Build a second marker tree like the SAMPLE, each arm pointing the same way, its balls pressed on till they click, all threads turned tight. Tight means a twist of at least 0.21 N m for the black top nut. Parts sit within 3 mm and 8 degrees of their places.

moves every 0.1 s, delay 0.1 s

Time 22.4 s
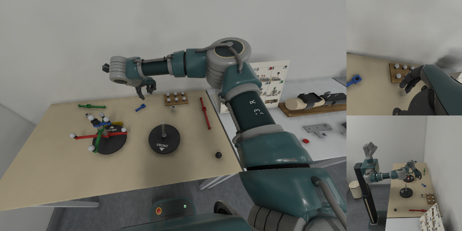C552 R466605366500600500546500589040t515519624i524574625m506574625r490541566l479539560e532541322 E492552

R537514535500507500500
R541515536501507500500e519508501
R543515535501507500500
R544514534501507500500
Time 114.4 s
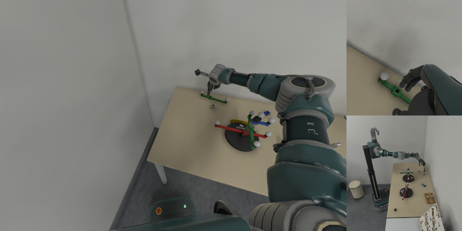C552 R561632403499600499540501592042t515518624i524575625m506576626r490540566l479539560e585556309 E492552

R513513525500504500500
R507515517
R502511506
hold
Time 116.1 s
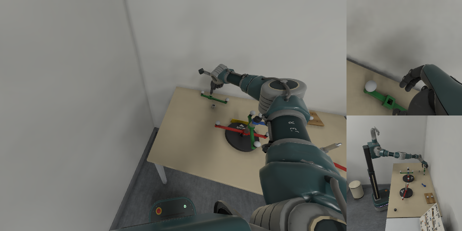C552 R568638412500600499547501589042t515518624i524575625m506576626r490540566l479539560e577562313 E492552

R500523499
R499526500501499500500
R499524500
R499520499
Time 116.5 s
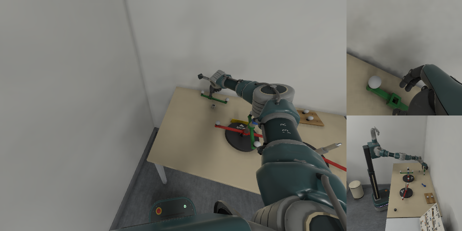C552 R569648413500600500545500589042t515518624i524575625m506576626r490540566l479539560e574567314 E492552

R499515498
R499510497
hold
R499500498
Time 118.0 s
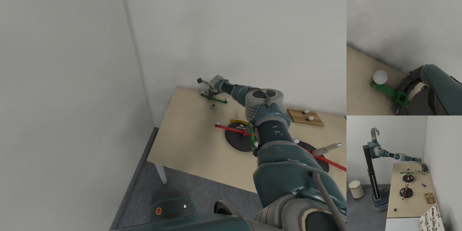C552 R569654413500600500545500589025t515526624i524566625m506566625r490540566l479539560e571572314 E492552

Rt500505499i500498499m500498499
Rt501516496i499494498m500493497r500500498l500500498
Rt502525491i498490496m499489495r500500497l501500497
Rt503526491i498488496m499488495r500500497
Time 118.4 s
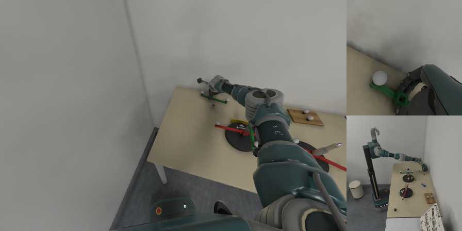C552 R569654413500600500545500589022t515527624i524564625m506564625r490540566l479539559e571572314 E492552

Ri498487496m499487495r500500497l501501497
Rr500500497
Rr500500497l500500498
Rr500500497l500500498
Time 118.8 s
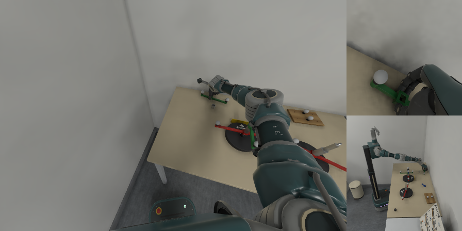C552 R569654413500600500545500589020t515528624i524564625m506564625r490540561l479540555e571572314 E492552

hold
Rm500488495r500501497l500501498
hold
hold
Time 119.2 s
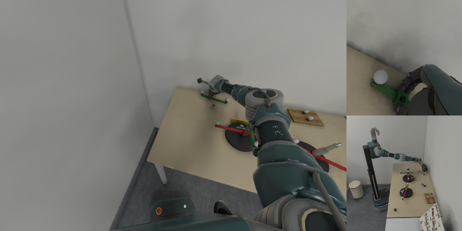C552 R569654413500600500545500589020t515528624i524564625m506564625r490541558l479540553e571572314 E492552

R499498497t502525491r499501499l500501499
hold
hold
Rr500501499
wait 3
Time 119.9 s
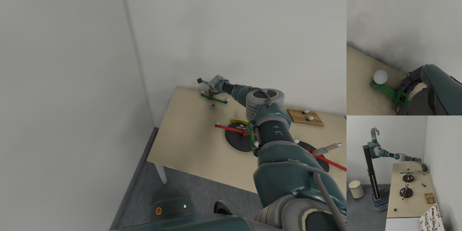C552 R569654412500600500545500589020t515528624i524564625m507564625r490542556l478542551e571572314 E492552

R498499498e498511498
Re500517495
Re500519494
R500500497e499517495
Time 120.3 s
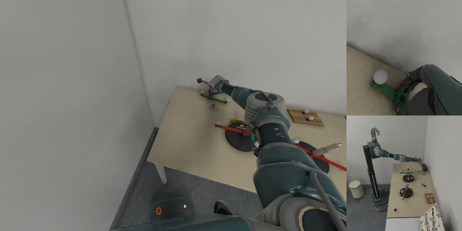C552 R569653413500600500545500589020t515528624i524564625m507564625r490542556l478542551e572575313 E492552

R499500497e497517495
Re495517496
Re494517496
Re493516497
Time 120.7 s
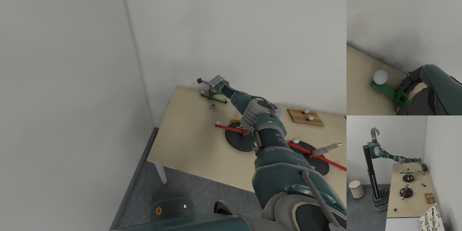C552 R569653413500600501545499589020t515528624i524564625m507564625r490542556l478542551e572581311 E492552

R498500497e493516497
Re491515497
Re490515498
Re488515498
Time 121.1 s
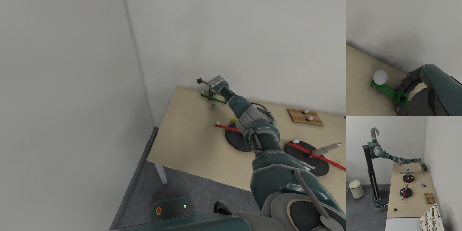C552 R569653413500600501545499589020t515528624i524564625m507564625r490542556l478542551e571588309 E492552

R499501498e487514498
R498501498e486513499
R498501498499499500500e485512499
Re484511499
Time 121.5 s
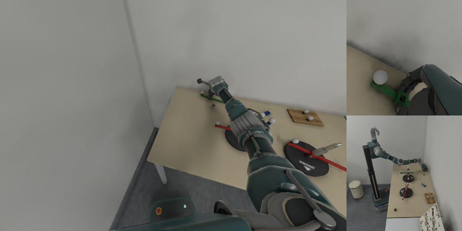C552 R569653413500600501545499589020t515528624i524564625m507564625r490542556l478542551e567593308 E492552

Re484510500
Re483509500
Re482508500
R497501498500500500500e482507500
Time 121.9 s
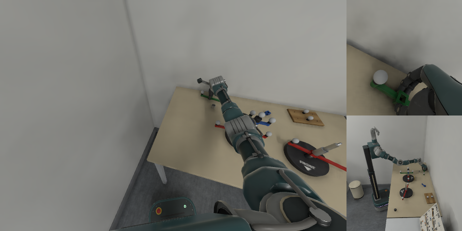C552 R569653413500600500545499589020t515528624i524564625m507564625r490542556l478542551e562598307 E492552

Re482506501
Re481504502
Re481502502
R497494498
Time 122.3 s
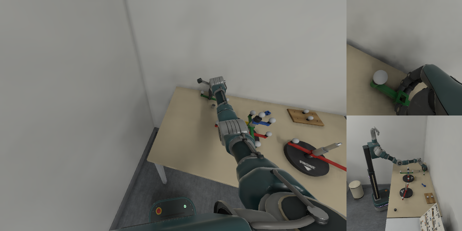C552 R569653413500600501545499589020t515528624i524564625m507564625r490542556l478542551e555601307 E492552

R497483497e493500502
R499467493500504500500
R501454484501511500500
R504453470500521500500
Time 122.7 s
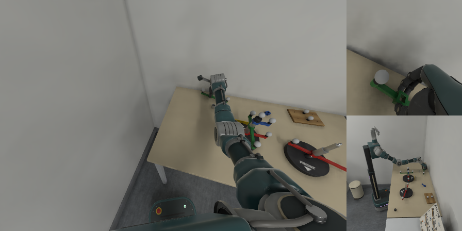C552 R569645411500600500548500588020t515528624i524564625m507564625r490542556l478542551e551603306 E492552

R506459459500529500500
R506467455499534500500
R505474455499536499500
R505479457499537499500
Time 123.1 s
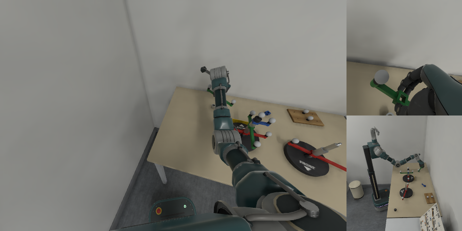C552 R572630395500600501578500562020t515528624i524564625m507564625r490542556l478542551e550610301 E492552

R505482458499537500500
R505484460499537500500
R504485463499537499500
R504484466499536499500e478493508
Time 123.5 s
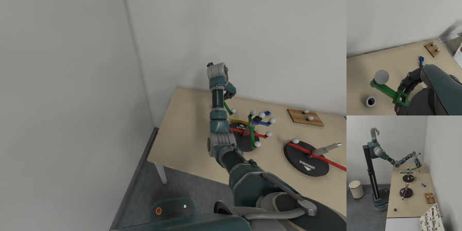C552 R574624379500600501599500516020t515528624i524564625m507564625r490542556l478542551e545613299 E492552

R504483469500536500500e458487512
R503483471499536500500e446479516
R502484472499536499500e448471518
R504484474499536499500e458465519
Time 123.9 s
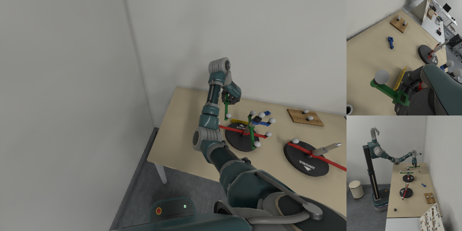C552 R576619367499600501594501466020t515528624i524564625m507564625r490542556l478542551e531609302 E492552

R505484477499536499500e468459521
R506484479499536499500e477455522
R506483482499536499500e484450522
R506483484499536499500e492446522
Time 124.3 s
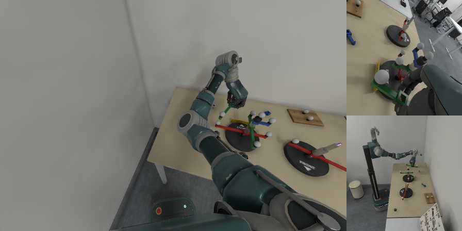C552 R579614357499600500566501425020t515528624i524564625m507564625r490542556l478542551e517595310 E492552

R506483486500536499500e500444522
R508483488500536499500e509443520
R509483489500536499500e516440518
R510483491500536499500e524440515
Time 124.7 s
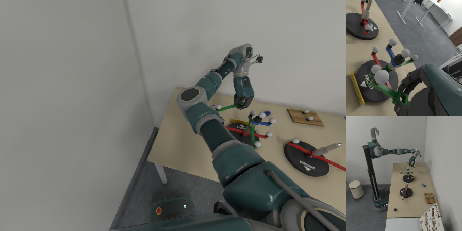C552 R582608352500600500522500402020t515528624i524564625m507564625r490542556l478542551e515573318 E492552

R509484493500536500500e531443512
R510484495500536500500
R511484497500536500500e543452503
R513485498500536500500e547455499
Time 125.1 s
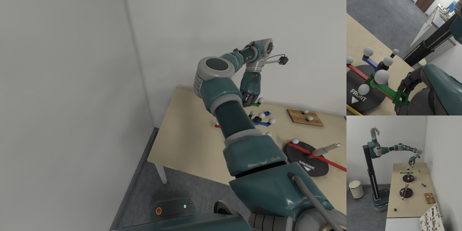C552 R586603349500600500472500404020t515528624i524564625m507564625r490542556l478542551e526551322 E492552

R513484500501536500500e548461496
R514485501501535500500e545472494
R509490500501525500500e531485496
R504495499500512500500e516495497
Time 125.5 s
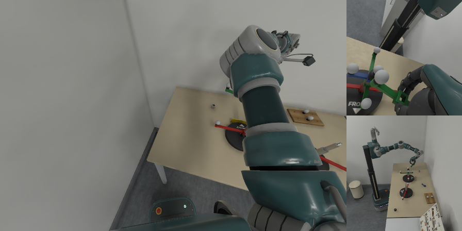C552 R591597350499600500431500428020t515528624i524564625m507564625r490542556l478542551e542535321 E492552

hold
hold
hold
hold
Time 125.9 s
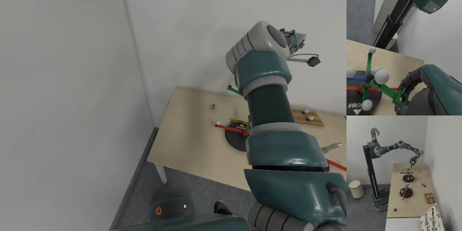C552 R592597350500600500427499432020t515528624i524564625m507564625r490542556l478542551e545533320 E492552

hold
hold
hold
R499500499
Rt503524492m499487495
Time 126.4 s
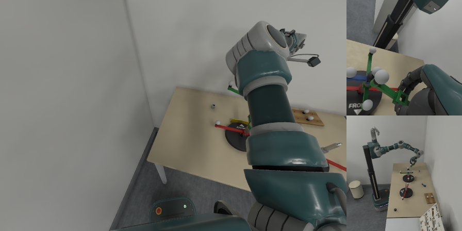C552 R592597350500600500427499432020t515528624i524564625m507564625r490542556l478542551e545533320 E492552

hold
hold
hold
R502498498501500499500
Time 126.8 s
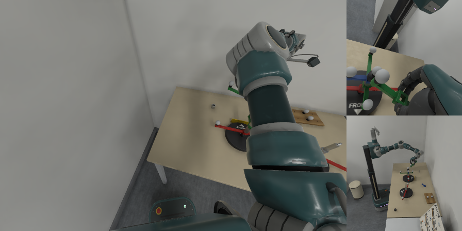C552 R592597350499600500427499432020t516528624i524564625m506564625r490542556l478542551e546533320 E492552

R509498498500499498500
R518498498499498496500
R527499498499497494500
R534498499499497492500
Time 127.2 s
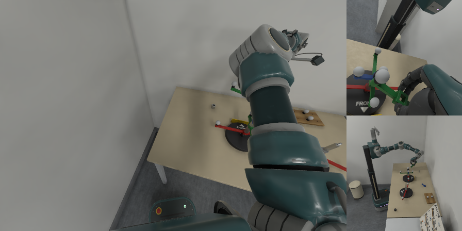C552 R597597350503600499428502430020t516528624i524564625m506564625r490542556l478542551e548534320 E492552

R539496498498496491500e532512496
R543493497498494490500e536510494
R546492497498493489500e539511491
R549489496498492487500e540512489
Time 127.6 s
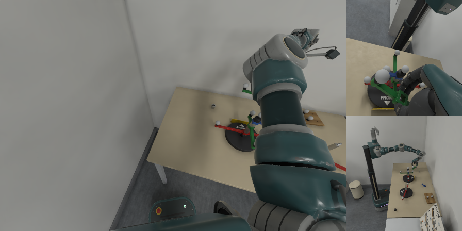C552 R614595350516599497434508426020t516528624i524564625m506564625r490542556l478542551e558538319 E492552

R551487494498491486500e541515488
R548486493499490487500e536516487
R547485491499488487500e531514488
R557478488500485483500e525507489
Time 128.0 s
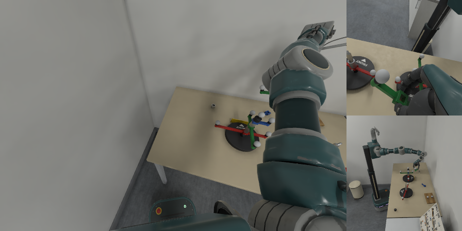C552 R636590349533594497446517418020t516528624i524564625m506564625r490542556l478542551e572543315 E492552

R568471484501481479500
R570465481502480478500
R563463482503481479500e498501500
R554462483504483481500e501501501
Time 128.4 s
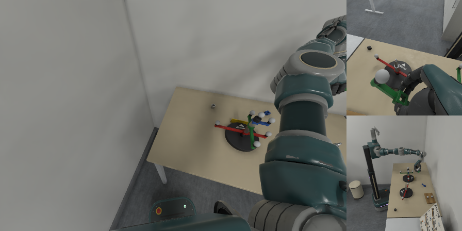C552 R663579343556582509474528408020t516528624i524564625m506564625r490542556l478542551e577543313 E492552

R546464485505484483500e501502500
R539467486505487486500e504502497
R531471487504490488500
R523476489503493491500
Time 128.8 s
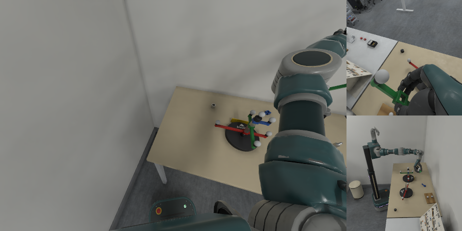C552 R682564339568568526500536407020t516528624i524564625m506564625r490542556l478542551e576544314 E492552

R513485493503495494500
R505492496
Rt501524492m499487494
hold
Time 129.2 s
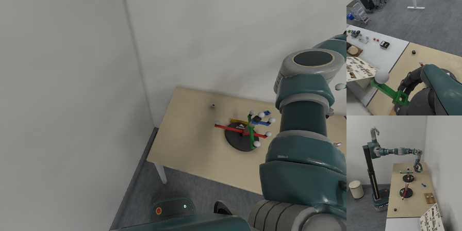C552 R688559337571562532508539408020t516528624i524564625m506564625r490542556l478542551e577543313 E492552

hold
hold
hold
R497498498
hold
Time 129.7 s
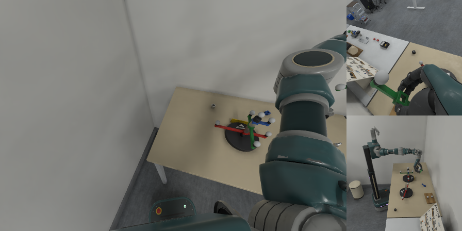C552 R688560337571562532508539408020t514528624i524563625m505564625r490542556l478542551e577543313 E492552

hold
R498499497
hold
hold
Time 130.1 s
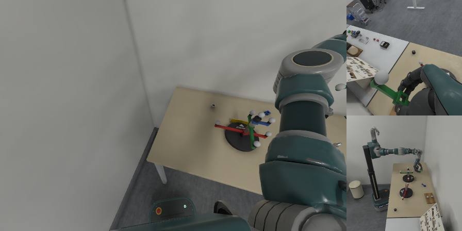C552 R688559337571562532508539408020t514528624i524563625m505564625r490542556l478542551e576543313 E492552

R510502491496497496500
R524506483491495493500
R538507474485492489500
R544504471482490487500
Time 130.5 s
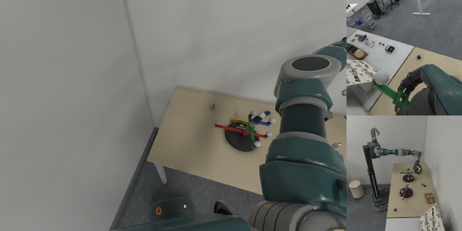C552 R695561333574560530514530406020t514528624i524563625m505563625r490542556l478542551e579546313 E492552

R544496470478488484500
R542489472476487483500
R537481476474487482500e521521483
R532476480473487483500e521516483
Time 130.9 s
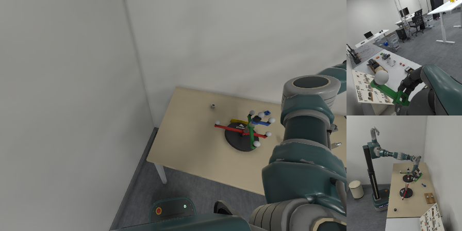C552 R713559322581553525533495406020t514528624i524563625m505563625r490542556l478542551e586556308 E492552

R526471487472486483500e519514484
R522468492472486483500e519513483
R516466498473487483500e516512483
R511464504473487483500e516510483
